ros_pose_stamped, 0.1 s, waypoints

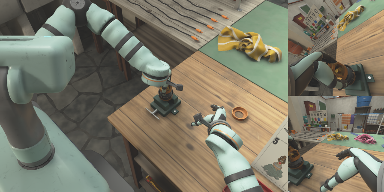R 507 -89 129, 5 70 -71, 100 -6 0, 81, tips 13 -10 103, 18 89 104, 3 90 105. L 522 98 114, 0 1 -100, -86 -52 -1, 51, tips 13 -8 105, 18 -72 106, 3 -72 106. Base. Camera 62 -325 839, 40 48 -78, 72 -69 -6
right_pose: {position: {x: 0.5072, y: -0.0893, z: 0.1289}, orientation: {x: -0.675, y: -0.633, z: -0.277, w: 0.260}}
right_gripper: {position: 0.0806}
right_thumb: {thumb_x: 0.0127, thumb_y: -0.0104, thumb_z: 0.1033}
right_index: {index_x: 0.0178, index_y: 0.0890, index_z: 0.1043}
right_middle: {middle_x: 0.0034, middle_y: 0.0896, middle_z: 0.1053}
left_pose: {position: {x: 0.5224, y: 0.0977, z: 0.1137}, orientation: {x: -0.871, y: 0.491, z: 0.000, w: 0.004}}
left_gripper: {position: 0.0515}
left_thumb: {thumb_x: 0.0130, thumb_y: -0.0075, thumb_z: 0.1046}
left_index: {index_x: 0.0178, index_y: -0.0715, index_z: 0.1056}
left_middle: {middle_x: 0.0032, middle_y: -0.0716, middle_z: 0.1056}
base: {forward: 0.0000, left: 0.0000, turn_left: 0.000}

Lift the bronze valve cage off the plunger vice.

right_pose: {position: {x: 0.5075, y: -0.0887, z: 0.1288}, orientation: {x: -0.674, y: -0.638, z: -0.273, w: 0.255}}
right_thumb: {thumb_x: 0.0126, thumb_y: -0.0103, thumb_z: 0.1033}
left_pose: {position: {x: 0.5231, y: 0.0982, z: 0.1137}, orientation: {x: -0.807, y: 0.591, z: -0.001, w: -0.001}}
left_gripper: {position: 0.0520}
left_thumb: {thumb_x: 0.0131, thumb_y: -0.0078, thumb_z: 0.1046}
left_index: {index_x: 0.0178, index_y: -0.0713, index_z: 0.1056}
left_middle: {middle_x: 0.0032, middle_y: -0.0715, middle_z: 0.1056}
base: {forward: 0.0000, left: 0.0001, turn_left: 0.000}
